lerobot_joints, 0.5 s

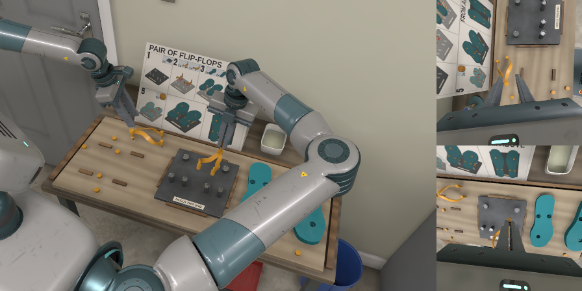R joints 104 33 -100 93 -73 84 -127, 633 -148 177, -5 9 -99, 9 -99 -10, 5. L joints 110 45 -111 113 -84 59 -6, 609 163 152, 20 -27 -94, -94 -33 -10, 36. Torso joints 643. Base. Camera -87 -398 978, 64 24 -73, 43 -90 9
{"right_j1.pos": 104.3, "right_j2.pos": 32.6, "right_j3.pos": -100.1, "right_j4.pos": 92.7, "right_j5.pos": -73.1, "right_j6.pos": 84.0, "right_j7.pos": -127.1, "right_grip.pos": 4, "left_j1.pos": 109.6, "left_j2.pos": 44.7, "left_j3.pos": -110.5, "left_j4.pos": 112.8, "left_j5.pos": -84.1, "left_j6.pos": 59.4, "left_j7.pos": -5.5, "left_grip.pos": 28, "t1.pos": 643.3, "forward.pos": 0.0, "left.pos": 0.0, "turn_left.pos": 0.0}

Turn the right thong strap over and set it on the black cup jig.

{"right_j1.pos": 100.4, "right_j2.pos": 30.8, "right_j3.pos": -103.9, "right_j4.pos": 92.5, "right_j5.pos": -82.1, "right_j6.pos": 81.8, "right_j7.pos": -128.1, "right_grip.pos": 0, "left_j1.pos": 108.6, "left_j2.pos": 34.5, "left_j3.pos": -115.5, "left_j4.pos": 102.0, "left_j5.pos": -80.1, "left_j6.pos": 71.7, "left_j7.pos": 2.2, "left_grip.pos": 28, "t1.pos": 643.4, "forward.pos": 0.0, "left.pos": 0.0, "turn_left.pos": 0.0}
